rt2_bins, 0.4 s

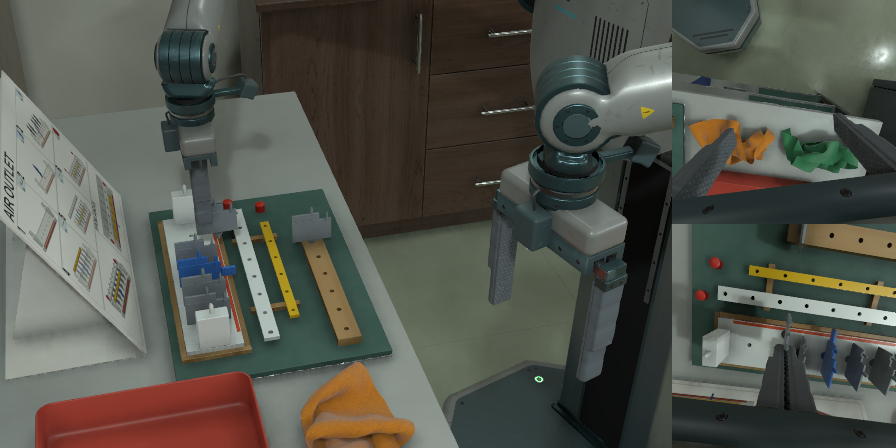R 635 -242 105, -1 1 -100, 30 95 0, 2. L 521 373 278, 0 0 -100, 0 100 0, 128. Base. Camera 1111 943 958, -42 -71 -57, -86 52 0

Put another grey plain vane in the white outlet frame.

0 142 118 115 128 128 130 254 128 128 128 128 128 128 0 128 128 128
